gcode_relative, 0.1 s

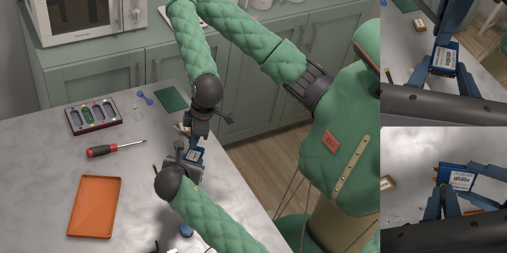R 529 -268 132, 11 -7 -99, 54 84 0, 9. L 559 -231 105, -71 -51 -49, -58 81 -1, 45. Camera 1140 473 1164, -44 -55 -71, -81 58 6

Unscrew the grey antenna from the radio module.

T1 G91 G1 X-0.1 Y-0.4 Z0.5 A0.0 B-0.1 C11.4 S0.0
T2 G91 G1 X-0.1 Y-0.1 Z0.0 A0.0 B0.0 C0.0 S35.1
